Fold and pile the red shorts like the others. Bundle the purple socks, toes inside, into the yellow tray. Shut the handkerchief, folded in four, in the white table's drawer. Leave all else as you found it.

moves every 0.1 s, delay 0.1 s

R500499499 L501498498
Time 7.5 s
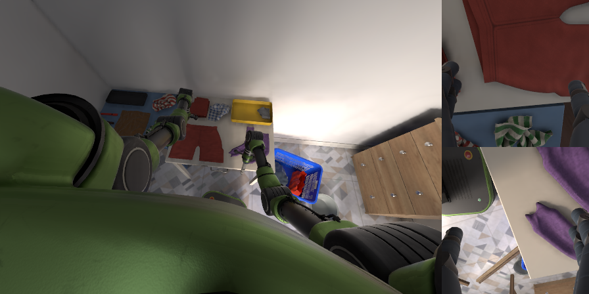C567 R537733322500600500531500595126t500425646i512574647m488574647e552650256 L442725386500600500469500405126t500575645i512426647m488426647e448631324

B502503504
B505512516
B511525531
R498500501 B516537546
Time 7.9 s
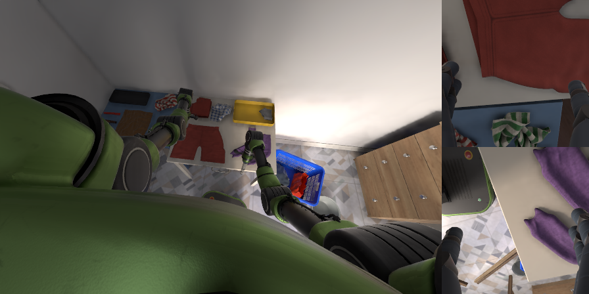C567 R535733323499600500530500596126t500425646i512574647m488574647e550650258 L438724386500600500470500405126t500575645i512426647m488426647e447631326

B520547558
L494504503 B521554568
B523559573
B523559575
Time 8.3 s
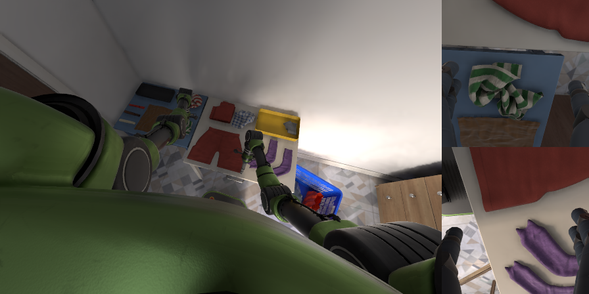C567 R535735325500600500528500596126t500425646i512574647m488574647e554651257 L438726387500600500472500404126t500575645i512426647m488426647e451631325

B522557573
B520552567
B518545557
B514534544
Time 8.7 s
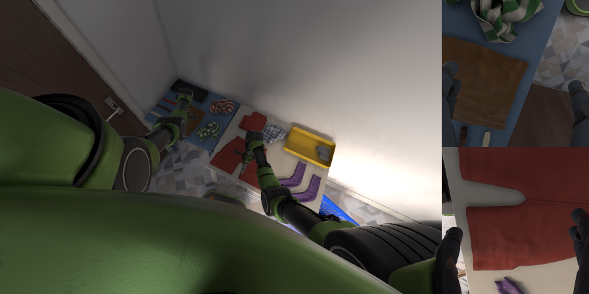C567 R536733325500600500529500596126t500425646i512574647m488574647e554650256 L439725387501600500471500404126t500575645i512426647m488426647e451631324

B509523529
B505510513
hold
R503499497
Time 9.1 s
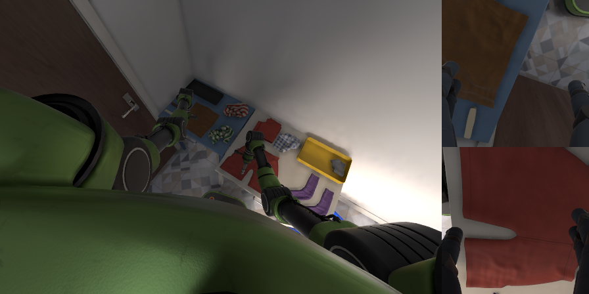C567 R539737320501600499532500595126t500425646i512574647m488574647e553654254 L444729386501600500467500405126t500575645i512426647m488426647e451636323

hold
hold
hold
hold
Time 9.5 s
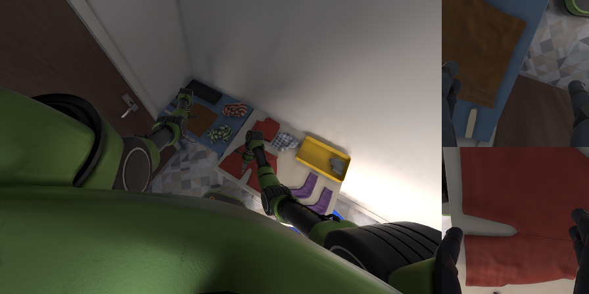C567 R540737325500600500531500595126t500425646i512574647m488574647e554654260 L444729389500600500469500405126t500575645i512426647m488426647e450635328

hold
hold
L502497497
hold
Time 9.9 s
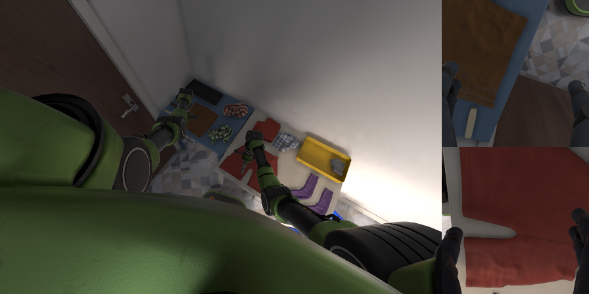C567 R541731322500600500531500595126t500425646i512574647m488574647e555648257 L445722386500600500469500405126t500575645i512426647m488426647e452628325

hold
hold
hold
R501499500500501500500t500507500i500493500m500493500 L504499500501500500500t500492500i500508500m500508500
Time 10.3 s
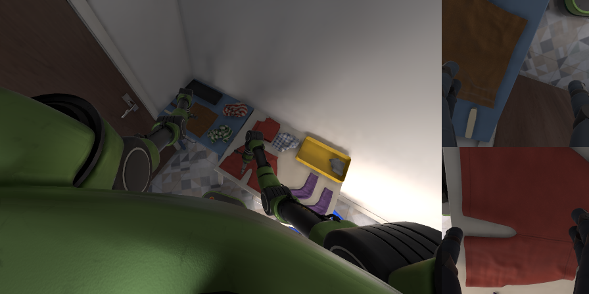C567 R536733323500600500531500595126t500425646i512574647m488574647e550650258 L440725387500600500469500405126t500575645i512426647m488426647e447631326

R503499500501502500500t500512500i500488500m500488500 L508499501502499501500t500488500i500512500m500512500
R505498501501504499500t500511500i500489500m500489500 L513500502504498502500t500489500i500511500m500511500
R507498502501505499500t500511499i500490499m500490499 L517501504505498502500t500489500i500511500m500511500
R508498504502507499500t500511500i500489500m500489500 L521501505506497503500t500489500i500511500m500511500
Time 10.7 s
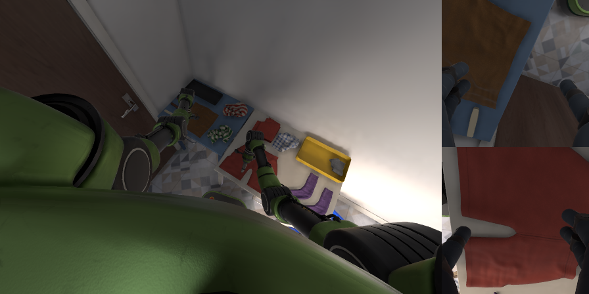C567 R537733323501600500533500594108t500437646i512562647m488562647e551650257 L443725388499600502470502405108t500563646i512438647m488438647e448631325

R509498505502508499500t500511500i500489500m500489500 L525501506507497503500t500489500i500511500m500511500
R510497505502509499500t500512500i500488500m500488500 L529501506508496503500t500489500i500511500m500511500
R512497506502510499500t500511500i500489500m500489500 L533501506509495503500t500489500i500511500m500511500
R514496506502512498500t500511500i500489500m500489500 L538501506510494503500t500489500i500511500m500511500
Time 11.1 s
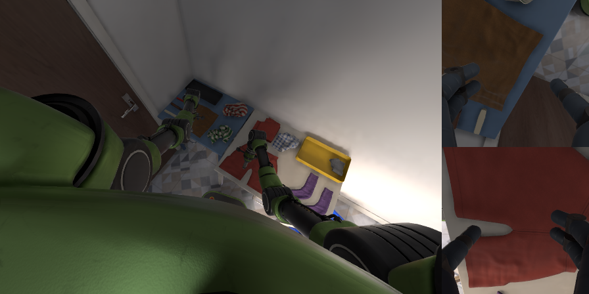C568 R541728323502600502541498591081t500451646i512548647m488548647e553646256 L452722389496599509474508404081t500550646i512451647m488451647e453629322

R515496507502513498500t500511500i500488500m500488500 L542500506511493502500t500489500i500511500m500511500
R517495507503514498500t500501500i500499500m500499500 L546500504512492502500t500493500i500506500m500506500
R518495508503515498500t500509499i500493499m500493499 L549500503512492501500t500492499i500507499m500507499
R518495507503516498500t500503500i500497500m500497500 L551499500512491501500t500497500i500503500m500503500
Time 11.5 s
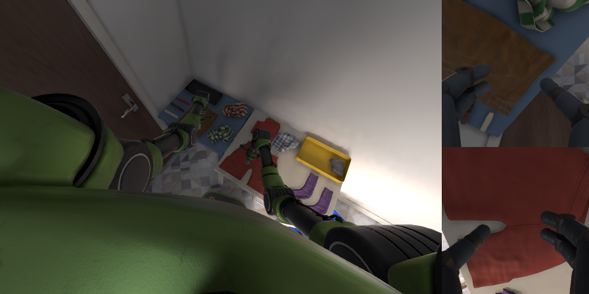C567 R546727326504600504553494584062t500460646i512539647m488539647e555646256 L465722391491597521481519404059t500538646i512462647m488462647e459631318

R519495507502516498500t500505500i500495500m500495500 L552499498512491500500t500493498i500506499m500506499
R519494506502516498500t500508498i500494499m500494499 L553498494512490499500t500482496i500514498m500514498
R519494506502516499500t500519495i500486497m500486497 L552497492511490498500t500495500i500503500m500503500
R518494505502516499500t500504500i500497500m500497500 L552497489510489498500t500505502i500498501m500498501
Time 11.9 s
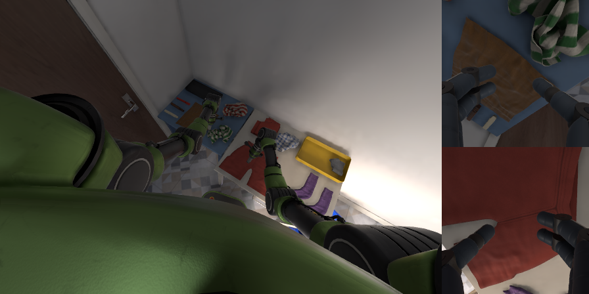C567 R552726329507600505567491574047t500468645i512532646m488532646e556646255 L481722392488594532490531405037t500526643i512472645m488472645e465634313

R519494505502516499500t500494502i500503501m500503501 L551497487510489497500t500510502
R518494505502516499500 L551497483509489496500
R519493504502517499500 L550496480508489495500t500502500
R519493504502517499500 L550495478507489495500
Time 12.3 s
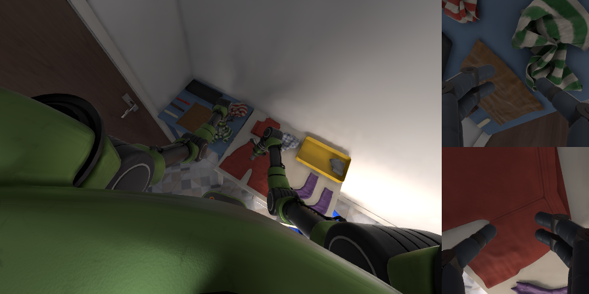C567 R558724331509599506579489560048t500467646i512532646m488532646e558647254 L497721388486591540503541409049t500534645i512468647m488468647e470636307

R519493503501517499500 L549496475507489495500
R518493503501516499500 L548496472506489494500
R518493503501516499500 L546496470505488494500
R518493503501516500500 L545496467504488493500
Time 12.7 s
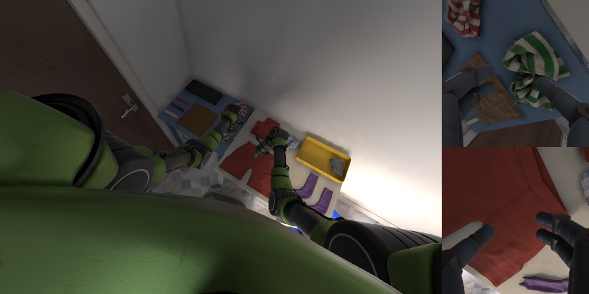C567 R563722332511599505588488547049t500466646i512533646m488533646e559647254 L511720382486588545515547413050t500534646i512467647m488467647e473639301

R518493502501517500500 L544495465503488493500
R518493502501517500500 L543495461502488492500
R518493501501517500500 L542495459501488492500
R518493501501517500500 L540495457500488492500
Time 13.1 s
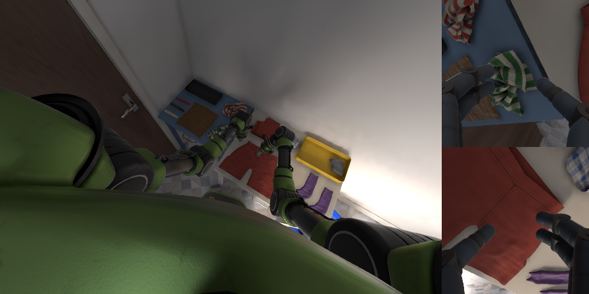C567 R570720333512599504595488528049t500466646i512533646m488533646e560647253 L527719370486588546532548418050t500534646i512467647m488467647e475641294

R518493500501516501500 L539496455499488492500
R517492500501516501500 L537495453498488492500
R517492500501516501500 L536495450497488492500
R517492500501517501500 L534495448496488492500
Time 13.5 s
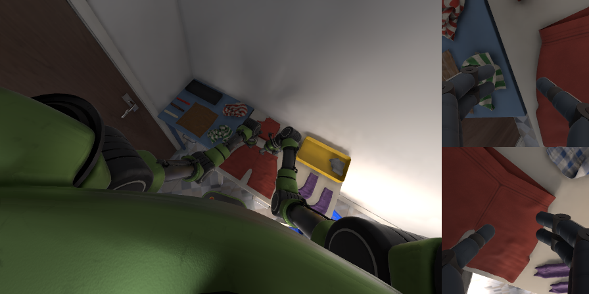C567 R575718334511599503599489510049t500466646i512533646m488533646e562647252 L540717356487589544546544423050t500534646i512467647m488467647e476643288

R517492499501517501500 L533495446495489491500
R516492498500517502500 L530495443494489492500
R516492498500517502500 L529494442493489492500
R516492498500516502500 L527494440492489492500
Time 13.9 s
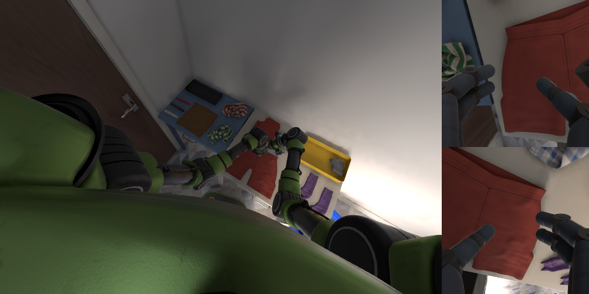C567 R581716334510600501599490491049t500466646i512533646m488533646e563647251 L550716339490592538559536428050t500534646i512467647m488467647e476645281

R516491500501517502500 L525494437491490492500
R515489503499517502500 L524493432492491494500
R513489503497518501500 L522493431493493497500
R514491499497516501500 L519492435492492497500
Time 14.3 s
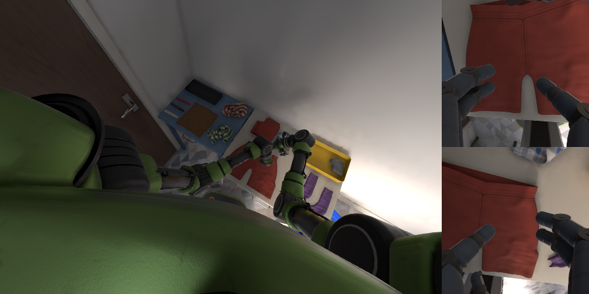C567 R584717335506600502596495474050t500466646i512533646m488533646e562652250 L557718321495597526571521433050t500534646i512467647m488467647e472650278

R514492498499516502500 L515492438490492496500
R512492498500514502500 L512492442490492496500
R511492497500513502500 L510491447490493496500
R509493497500511502500 L507492452490494497500
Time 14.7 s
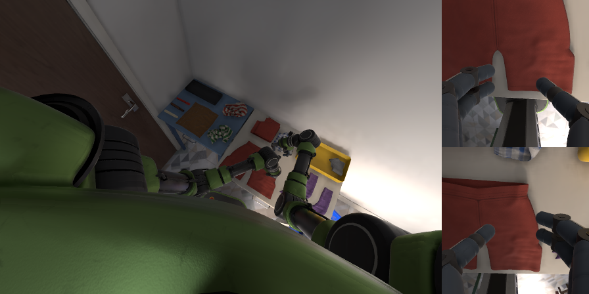C567 R589715334504600500591497458050t500466646i512533646m488533646e563652250 L562716301497599515577512438050t500534646i512467647m488467647e470651273

R508494498500510502500 L505492457490495498500
R507495498500508502500 L504493463491495498500
R506495499500507502500 L503493467493496498500
R505496499501506501500 L501495473494497499500
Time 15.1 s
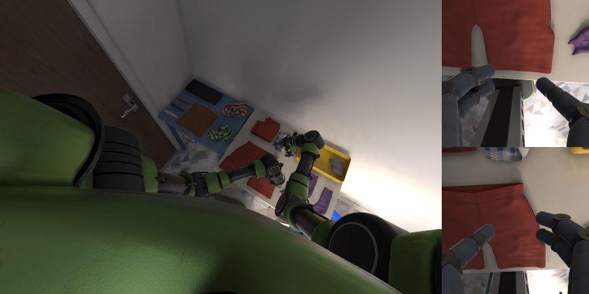C567 R592713334501600499586499448050t500466646i512533646m488533646e564652250 L565713288499600505581504442050t500534646i512467647m488467647e468652270

R503496499501505501500 L500496478495498499500
L500497486
R500498499
hold
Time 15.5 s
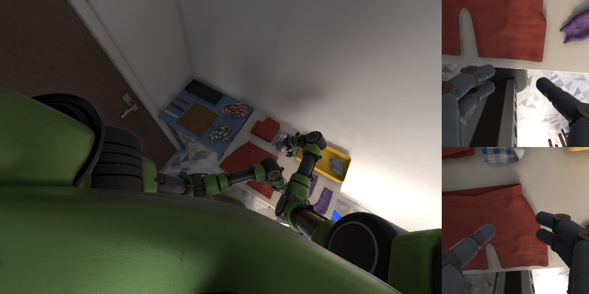C567 R593712334500600500583500444050t500466646i512533646m488533646e564652249 L565712281500600500583500444050t500534646i512467647m488467647e467652269

hold
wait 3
R498498498 L498499499
hold
hold
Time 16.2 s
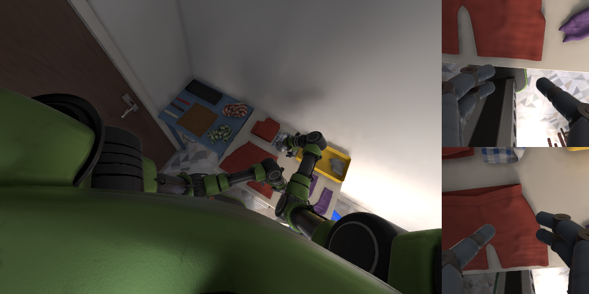C567 R593712334500600500583500444050t500466646i512533646m488533646e564652249 L565712281500600500583500444050t500534646i512467647m488467647e467652269

L498499499
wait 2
R499500500
R499504500e501504501 L499504500e500504500
R499511500e501512501 L499511500e500512500
R499521499e500521501 L499521500e501521500
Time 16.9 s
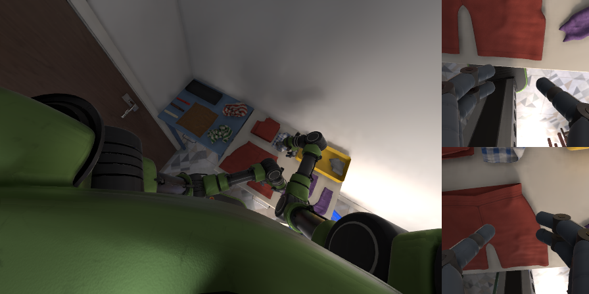C567 R593712334500600500583500444050t500466646i512533646m488533646e564652249 L565712281500600500583500444050t500534646i512467647m488467647e467652269

R499529499e500526501 L499529499e501527500
R499534499e500528501 L499534499e501528500
R499532499e500528501 L499532499e500528500
R499529499e500528501 L499530499e500528500
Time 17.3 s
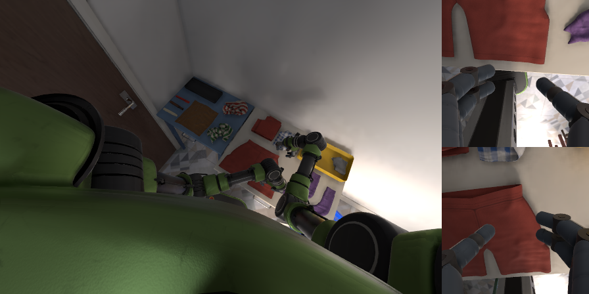C567 R593714332500600500583500445050t500466646i512533646m488533646e565652248 L565714279500600500583500444050t500534646i512467647m488467647e467653267

R499527499e500528501 L499528499e500528500
R498526499e500528501 L498527499e500528500
R498523500e500528501 L499524500e500528500
R499517500e500525501 L499517500e500525500
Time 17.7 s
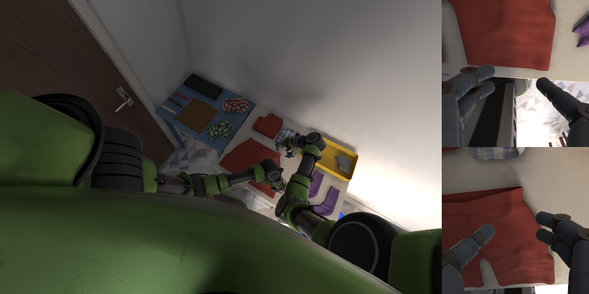C567 R598715332500600500583500444050t500466646i512533646m488533646e569653248 L570715280500600500582500443050t500534646i512467647m488467647e472653268

L499509500
hold
R499500499
hold
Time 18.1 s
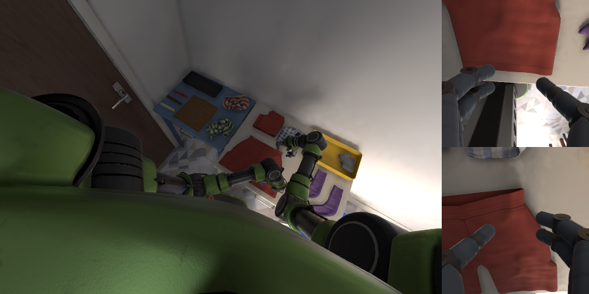C567 R597711333500600500583500444050t500466646i512533646m488533646e567651249 L568711281500600500583500444050t500534646i512467647m488467647e470652268

hold
R498502500 L501502499
R498504501 L502504498
R497506503 L505507496500499500500
R497509504 L506509495
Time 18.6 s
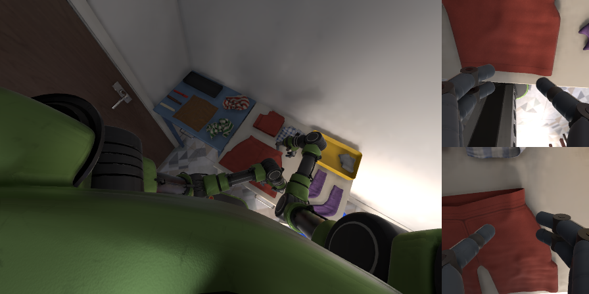C567 R596712334500600500583500444050t500466646i512533646m488533646e568651249 L569712280500600500583500444050t500534646i512467647m488467647e471651269

R497512505 L508512495
R496515505500499500500 L510515494
R496517505 L510518494500499500500
R495519505 L510519494
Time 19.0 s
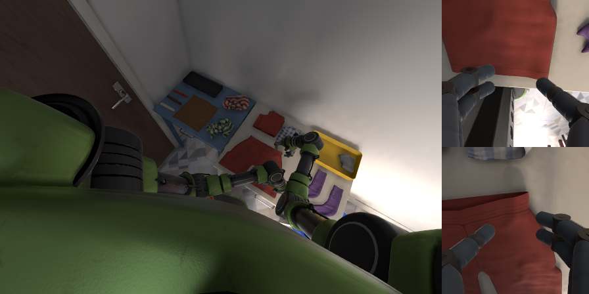C567 R596716335500600500583500445050t500466646i512533646m488533646e568650250 L572716279500600500583500445050t500534646i512467647m488467647e473651269

R496520505 L509521494
R496521504 L507521495501499499500
R496520503500499499500 L506521496
R496519502 L504519496
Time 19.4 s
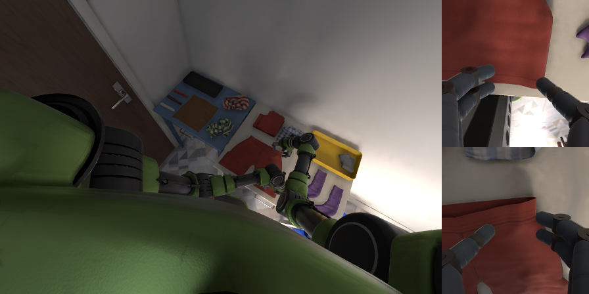C567 R595723337500600500584500445050t500466646i512533646m488533646e569650253 L575723277500600500584500446050t500534646i512467647m488467647e477650269

R497517502 L502517497500500500500
R498515501500500500500 L501515497
R498512501 L501512498
R499508500 L500509499
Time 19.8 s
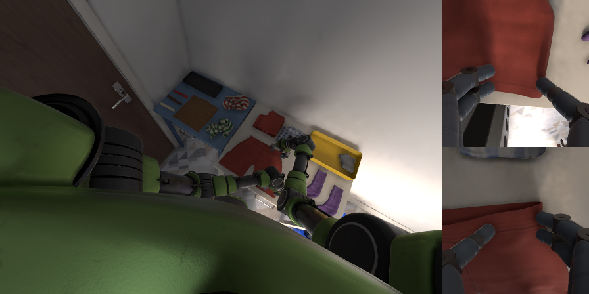C567 R594728338500600500584500446050t500466646i512533646m488533646e569649254 L576728277500600500584501446050t500534646i512467647m488467647e480649269

R499505500
hold
hold
hold
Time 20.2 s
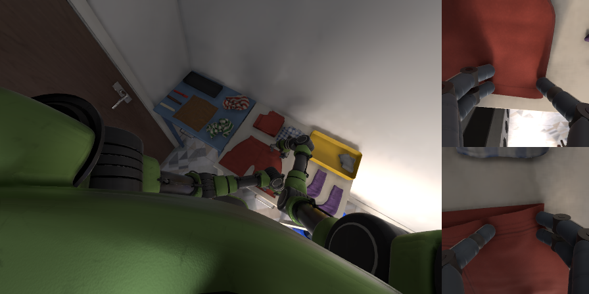C567 R594730338500600500584500446049t500466646i512533646m488533646e570649255 L576730277500600500584500446050t500534646i512467647m488467647e481649270

R499502499t500499500 L499503500
R499504499 L499504499
Li500499500m500499500
hold
hold
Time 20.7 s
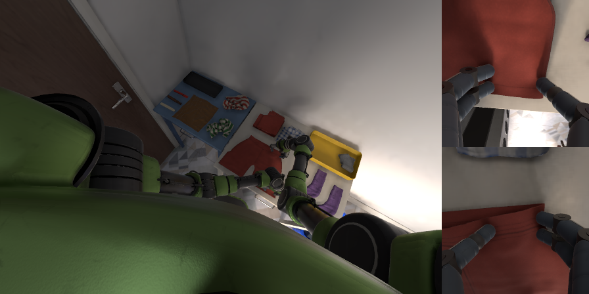C567 R594730338500600500584500446049t500467645i512533646m488533646e570649256 L577730277500600501584501446050t500534646i512467646m488467646e481648270

R498504500t500503500i500496500m500496500 L497503501t500496500i500504500m500504500
R497503501t500504500i500495500m500495500 L496503501t500495500i500505500m500505500
R496503501t500504500 L495503502t500495500
R495503501t500504500i500495500m500495500 L495503502t500495500i500505500m500505500
R495503501t500504500i500495500m500495500 L494503502t500495500m500505500
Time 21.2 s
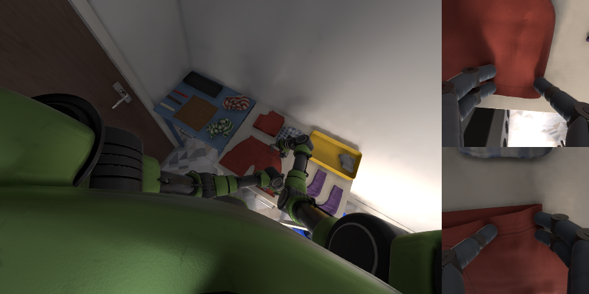C567 R594730339500600500584500446044t500469645i512530646m488530646e570649256 L576730277500600501584501446044t500530645i512470646m488470646e481649270

R495503502t500504500 L494503502t500495500i500504500
R495503502t500504500i500495500m500495500 L494503502t500495500i500504500m500504500
R495503502 L494503502t500495500i500504500m500504500
R495503502t500503501i500496500m500496500 L494503502t500495500i500504500m500504500
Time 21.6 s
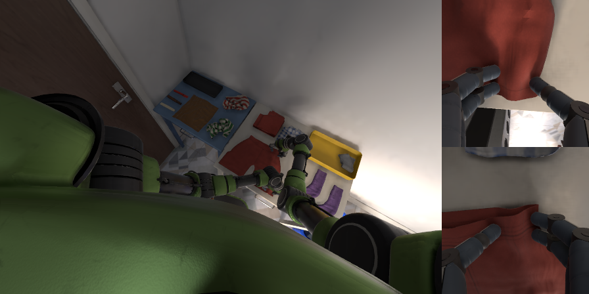C567 R592730340500600500584500446035t500474645i512526646m488526646e570649257 L575730278500600500584500446034t500525645i512474646m488474646e480649270

R495502502t500503501i500496500m500496500 L494503502t500495500i500504501m500504501
R495502502t500503501i500496500m500496500 L494503502t500495500i500503501m500504501
R495502502t500503500i500496500m500496500 L494503502t500495500i500504500m500504500
R495502502t500503500i500496500m500496500 L494503502t500495500i500504500m500504500
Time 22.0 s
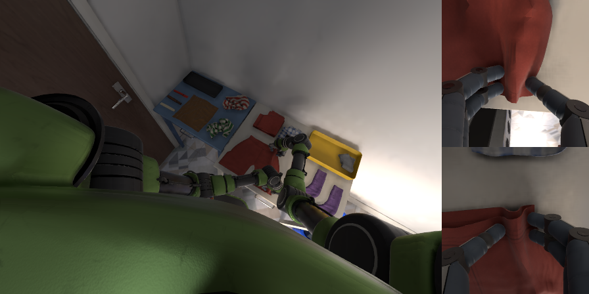C567 R591730340500600500584500446026t500480645i512522646m488523646e570649257 L574730279500600500584500446023t500520645i512479646m488479646e479649270

Rt500503501i500496500m500496500 L494503502t500495500i500504500m500504500
R496502501i500496500m500496500 Lt500495500
Rt500503501i500496500m500496500 Lt500495500i500503501m500503501
Rt500503500i500496500m500495500 Lt500496500i500503501m500503501
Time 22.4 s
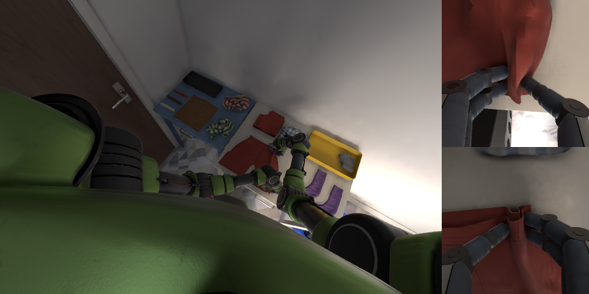C567 R590730341500600500584500445018t500484645i512518646m488520646e569649257 L573730280500600500584500446013t500515645i512484646m488484646e477650270

Rt500504500i500496500 Lt500496500i500504500m500504500
Ri500496500m500495500 Lt500495500i500504500m500504500
Rt500504501i500496500m500495500 Li500504500m500504500
Ri500495500m500495500 Lt500495500i500504500m500504500
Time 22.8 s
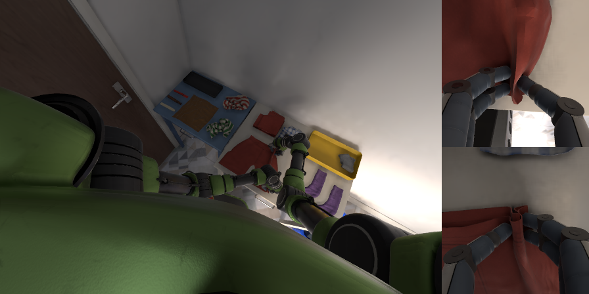C567 R590730341500600500584500445011t500488645i512515646m488517647e569649257 L573730280500600501584500446005t500510645i512487646m488488646e477650270

Rt500504500i500495500m500495500 Lt500495500i500505500m500504500
Rt500499500i500495500m500494500 Lt500495500m500505500
Rt500499500i500494500m500494500 Lt500500499i500506500
Ri500494500m500493500 Lt500500499i500501499m500503499
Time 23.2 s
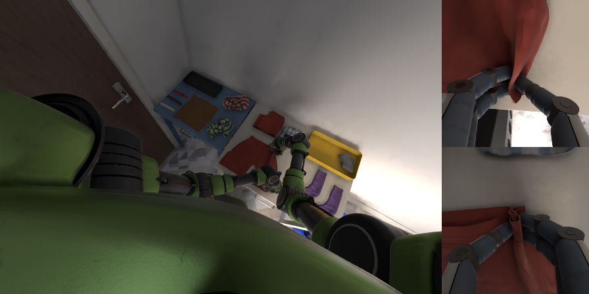C567 R590730341500600500584500445006t500489646i512511647m488513647e569649257 L573730280500600501584500446001t500507646i512489647m488489647e478650270

Ri500493499m500493499 Lt500486494i500510496m500510496
R499502499i500493499m500498499 L498502498t500475486i500518491m500518491
R499500499500500499500t500502499i500497498m500497498 L498497499499500499500t500468479i500525487m500524487
R499498499499500499500t500513494i500489495m500488495 L497493499
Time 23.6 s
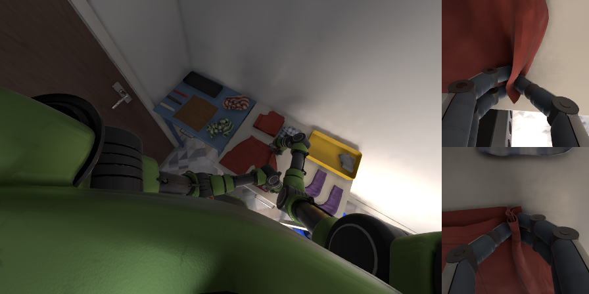C567 R590730341500600500584500445005t500487646i512508648m488510648e569649257 L573730280500600501584500446000t500505645i512490647m488491647e478650270

R498496500499500498500t500524487i500481490m500480491 L497489500498500498500
R498494500498500497500t500531481i500475486m500474487 L498485500498500497500t500472481
R497492500498500497500m500476487 L497482500498500497500
R497490501498500496500 L495480501498500496500
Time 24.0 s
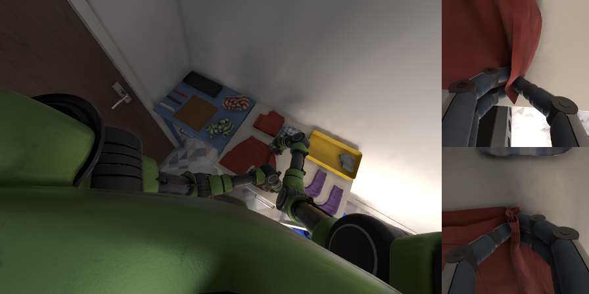C567 R589729341502600498584498445002t500489645i512507647m488507646e568649256 L572727279502600499584498446000t500504644i512491646m488491646e475650269

R496488501498500496500 L493478502497500496500
R495487503497500495500 L491475504497500495500
R494487503497500495500 L488473506496500495500
R493486505496500494500 L486471508496500494500
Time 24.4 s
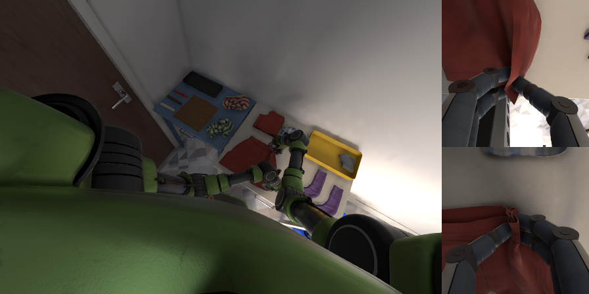C567 R589726341506600496584493446002t500489645i512507647m488507646e567649256 L571721280506600496584493446000t500504644i512491646m488491646e470651269

R491486505496500494500 L483471510496500494500
R490486506496500494500 L481472511496500494500
R489487506496500494500 L478473512496500494500
R488488507496500493500 L476475514496500494500
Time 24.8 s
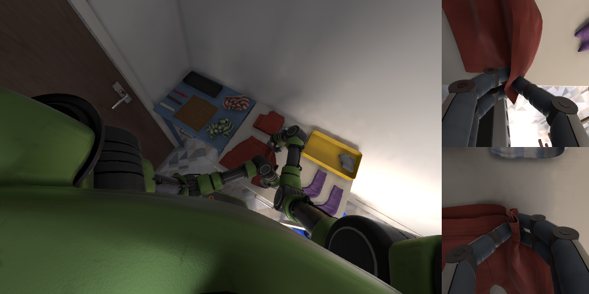C567 R587722342512599491583485446002t500489645i512507647m488507646e566649257 L566712283513599492583485447000t500504644i512491646m488491646e463653268

R487489507496500493500 L474477515496500494500
R486490508496500494500 L472480516496500494500
R485491509496500494500 L471482517496500494500
R485492509496500494500 L469484518497500494500
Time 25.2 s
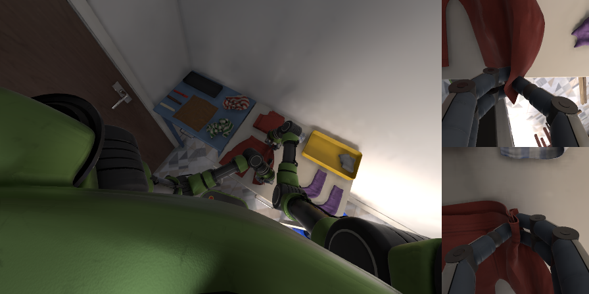C567 R583718345519597487582477447002t500489645i512507647m488507646e564648260 L559704288519597488582477448000t500504644i512491646m488491646e456653266

R485493509496500494500 L468486519497500494500
R484494509497500494500 L468489519496500494500
R484495510497500494500 L467492520496500494500
R486496508497500495500 L472495516497500495500
